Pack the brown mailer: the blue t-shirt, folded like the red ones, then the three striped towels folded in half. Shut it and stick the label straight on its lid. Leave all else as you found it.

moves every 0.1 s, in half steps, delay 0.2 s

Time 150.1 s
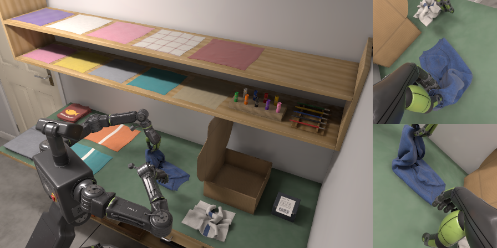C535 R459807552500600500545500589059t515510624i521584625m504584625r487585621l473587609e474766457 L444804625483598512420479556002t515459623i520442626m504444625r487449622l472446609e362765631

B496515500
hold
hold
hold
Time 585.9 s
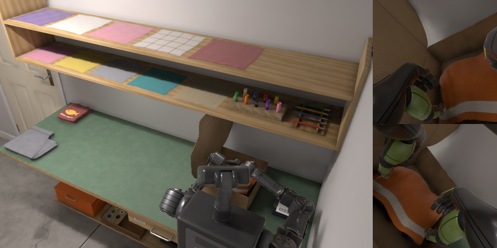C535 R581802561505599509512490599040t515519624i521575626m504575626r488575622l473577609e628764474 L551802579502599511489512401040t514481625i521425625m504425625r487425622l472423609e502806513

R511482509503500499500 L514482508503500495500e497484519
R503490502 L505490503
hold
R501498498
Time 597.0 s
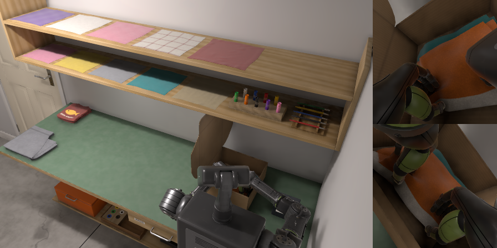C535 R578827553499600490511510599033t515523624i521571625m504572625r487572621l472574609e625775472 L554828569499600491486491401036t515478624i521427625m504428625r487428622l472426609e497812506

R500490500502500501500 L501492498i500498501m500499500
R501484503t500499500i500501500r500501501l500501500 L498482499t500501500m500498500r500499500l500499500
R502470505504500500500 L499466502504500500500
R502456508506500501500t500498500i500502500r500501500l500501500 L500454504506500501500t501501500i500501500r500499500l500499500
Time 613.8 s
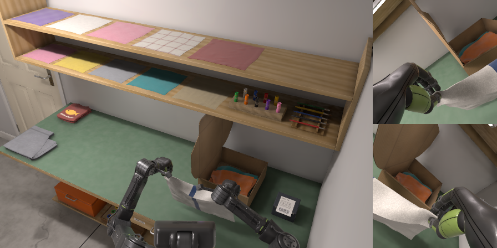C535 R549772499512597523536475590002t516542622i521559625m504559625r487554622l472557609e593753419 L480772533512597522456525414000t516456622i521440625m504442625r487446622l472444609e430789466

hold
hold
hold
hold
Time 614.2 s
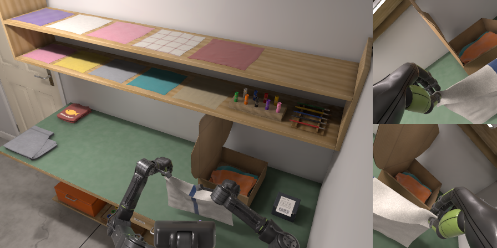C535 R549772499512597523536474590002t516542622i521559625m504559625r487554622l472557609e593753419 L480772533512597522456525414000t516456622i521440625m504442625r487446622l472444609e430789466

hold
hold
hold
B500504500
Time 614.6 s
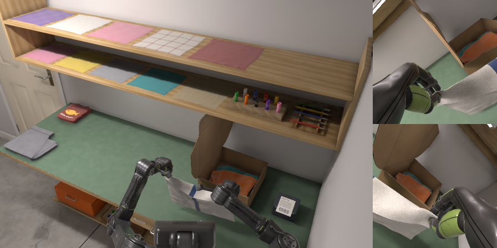C535 R549772499512597523536474590002t516542622i521559625m504559625r487554622l472557609e593753419 L480772533512597522456525414000t516456622i521440625m504442625r487446622l472444609e430789466

B499511501
B499519501
B499527502
B498535502
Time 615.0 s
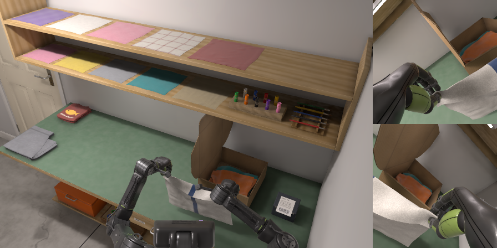C535 R546772501512597523536474590002t516542622i521559625m504559625r487554622l472557609e589753421 L477772535511597523456525414000t516456622i521440625m504442625r487446622l472444609e426790468

R496498500 B498542502
B498547503
B497551503
B497554503
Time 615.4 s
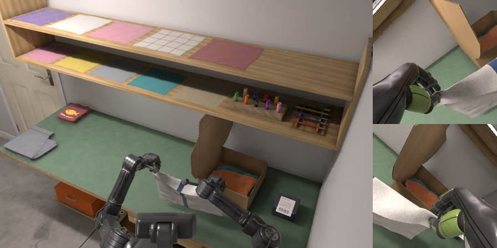C535 R529772510512597523535474590002t516542622i521559625m504559625r487554622l472557609e574753430 L459772543511597523457525413000t516456622i521440625m504442625r487446622l472444609e410790476

B497557503
B497557504
B497556504
B497555503
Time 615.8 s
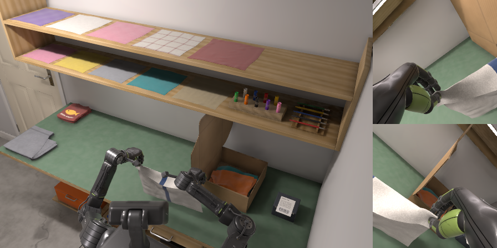C535 R506772522512597523534474590002t516542622i521559625m504559625r487554622l472557609e551753441 L436772554511597523458525413000t516456622i521440625m504442625r487446622l472444609e388789486

B497552503
B498547503
B498542502
L503496495502500501500 B498535502
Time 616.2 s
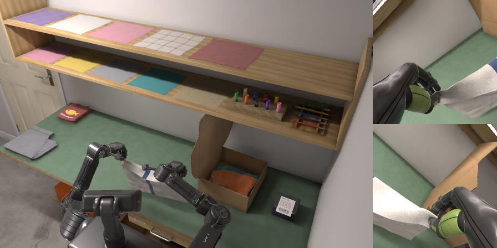C535 R484772532512597523533474591002t516542622i521559625m504559625r487554622l472557609e531753452 L414772564511597523459525413000t516456622i521440625m504442625r487446622l472444609e367789495

L503496495 B498528502
B499521501
B500512500
B501505500
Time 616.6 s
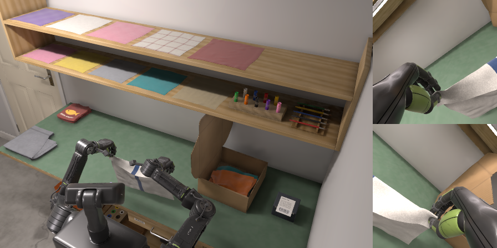C535 R472772538511597523533474591002t516542622i521559625m504559625r487554622l472557609e520753458 L401772570511597523459526413000t516456622i521440625m504442625r487446622l472444609e355790501

B504507501
B509517502
R494500503500500500500 B514528503
B519538504
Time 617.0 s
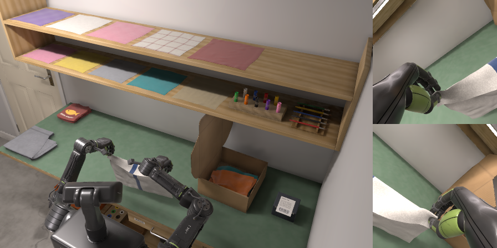C535 R471771540511597524533474591002t516542622i521559625m504559625r487554622l472557609e516753462 L400771572510597524459526413000t516456622i521440625m504442625r487446622l472444609e351790504

B522546505
B525550506
B526552506
B526551506
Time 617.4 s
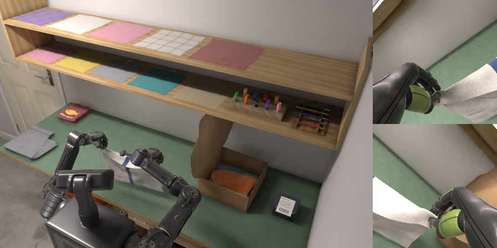C535 R455772560511597523531474591002t516542622i521559625m504559625r487554622l472557609e503753481 L383772590510597523460526412000t516456622i521440625m504442625r487446622l472444609e338790520

B524549506
B522544505
B518536504
B514526503
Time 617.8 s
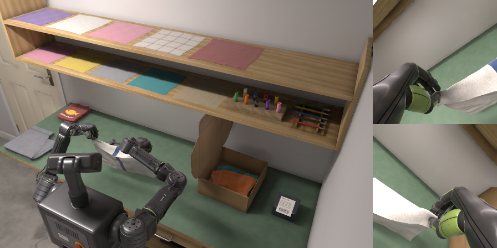C535 R439772580510597523530474592002t517542622i521559625m504559625r487554622l472557609e489753501 L367772609510597524462526411000t516456622i521440625m504442625r487446622l472444609e323790538

B508516502
hold
hold
hold
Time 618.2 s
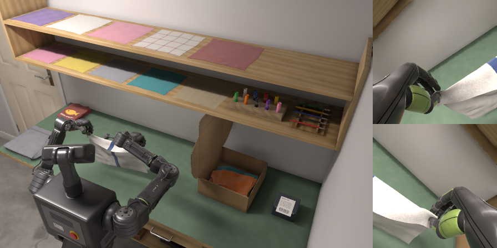C535 R433772587510597523529474592002t517542622i521559625m504559625r487554622l472557609e484753509 L361772616510597524462526411000t516456622i521440625m504442625r487446622l472444609e317790545

R498498499
hold
hold
hold
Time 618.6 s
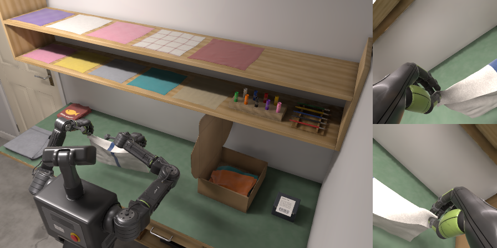C535 R433772586510597524529474592002t517542622i521559625m504559625r487554622l472557609e483753509 L361772615510597524462526411000t516456622i521440625m504442625r487446622l472444609e317790544

hold
R503496495 L503496495
hold
R501498498 L503498499
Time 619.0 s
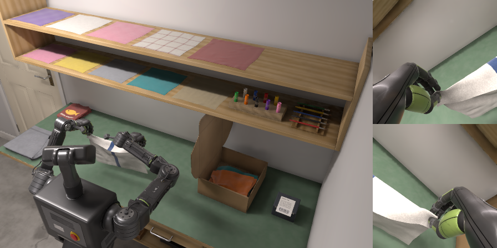C535 R433772586510597524529474592002t517542622i521559625m504559625r487554622l472557609e483753509 L361772615510597524462526411000t516456622i521440625m504442625r487446622l472444609e317790544

R508498502 L507496504
R519496506503502499500 L516494509503500499500
R533494511505502498500 L530494517505502498500
R543494517506502497500 L541494525506504497500
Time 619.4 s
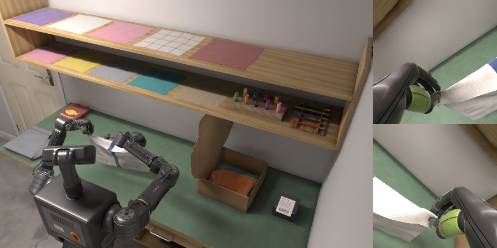C535 R435772588511596524530474592002t517542622i521559625m504559625r487554622l472557609e484753509 L363772617510596524463526411000t516456622i521440625m504442625r487446622l472444609e318789545

R551494524508504498500 L545492534506504497500
R551494528508506498500 L548492538506502497500
R550494530508506498500 L548494538509502496500
R550494530509504496500 L545494539509502496500
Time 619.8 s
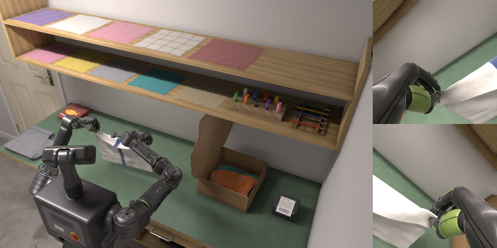C535 R445771593513595529532468589002t516542622i521560625m504559625r487554622l472557609e487753507 L372771624512595528461531413000t516456622i521440625m504442625r487446622l472444609e325788549

R547496531509504496500 L543494538509502496500
R542498532508504498500e504496497 L540496538509504496500
R541498534508504498500 L539496540509504496500
R537496537511506497500 L537496541506502497500
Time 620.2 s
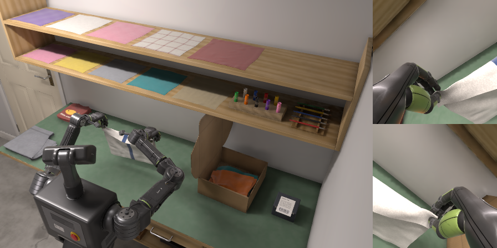C535 R455770601516593534534463586002t516543622i521560625m504559625r487554622l472557609e489753506 L381771634516593533460537416000t516456622i521439625m504442625r487446622l472444609e332787552

R531498538511506497500 L534496542506502497500
R530500542508504498500 L533498544509502496500
R528504548506502497500 L532498545509502496500
R529512551 L530504549506502497500
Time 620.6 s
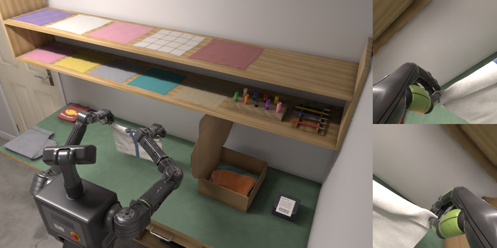C535 R462770611519590539536457583002t516543621i521560625m504559625r487554622l472557609e487753507 L389770644519591537459542419000t516456622i521439625m504442625r487446622l472444609e339784556

R527520550505500498500t501511496 L532512554505500498500
R523528538505500498500 L529520551505500498500
R510538515 L524528536505500498500
R500544496m500495498e496522500 L513536518
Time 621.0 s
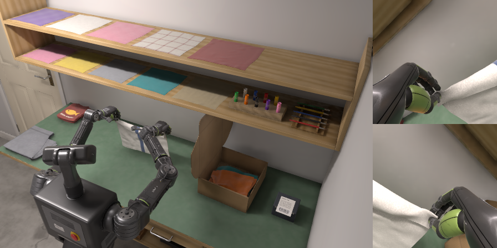C535 R468775622521589541536454581002t516543622i521560625m504559625r487554622l472557609e480754510 L395774656520589540459545421000t516456621i521439625m504442625r487446622l472444609e347780559

R494548483e506524494 L502546497
R490552476 L492554482501500498500
R489550471500500500500l500499500 L487552474
R485546469 L486548472500500500500
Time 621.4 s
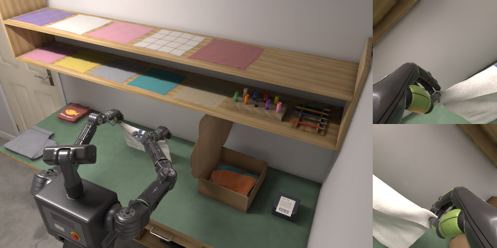C535 R467786620521588542536453581002t516543622i521560625m504559625r487554622l472557609e481760509 L396784658521588542460547421000t516456621i521439625m504442625r487446622l472444609e347785556

R484542463497500501500 L483546468499500502500
R481540460 L482544463497500501500
R480538457497500501500 L480540457497500501500
R481538455496500503500e512522486 L477538455497500501500
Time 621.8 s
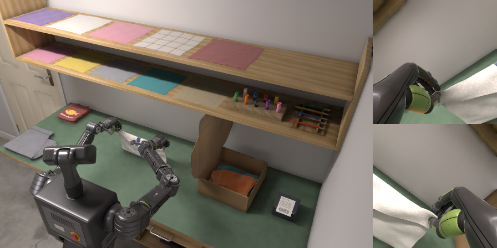C535 R463796613521589541536454581002t516543622i521560625m504559625r487554622l472556609e485767505 L393795651521589541459546421000t516456621i521439625m504442625r487446622l472444609e341793550

R480536457496500503500e512518486 L477538455496500503500
R480536457496500503500 L479538456496500503500
R480532457495500502500 L479536456496500503500
R480530457494500503500 L479532456494500503500
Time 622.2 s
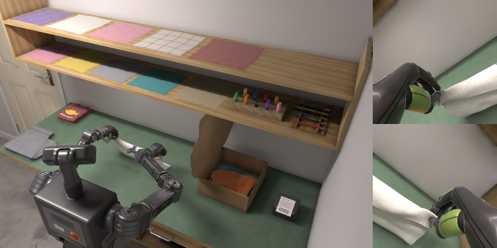C535 R459804604519590539536457583002t516543622i521560625m504559625r487554622l472556609e488772502 L388804642520590539459544420000t516456621i521439625m504442625r487446622l472444609e334801542

R479530456494500503500 L479532456494500503500
R478530453494500503500r500499500 L478530453494500503500
R478530453494500503500 L476530452494500503500
R480528454494500503500t501512495e504516489 L476528452494500503500
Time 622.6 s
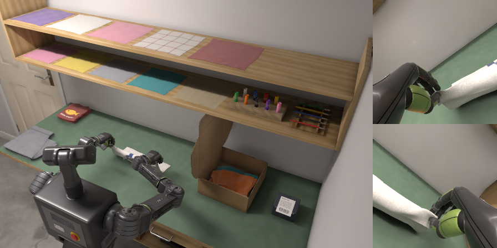C535 R454812595517592534537461584002t516543622i521560625m504559625r487554622l472556609e489777499 L383811632518592535458539418000t516456622i521439625m504442625r487446622l472444609e328805535

R480526454494500503500e505510491 L476528452494500503500
R478526453493500505500 L478526453491500504500
R478526453490500506500 L476526452488500505500
R478522453487500507500 L477524451487500507500
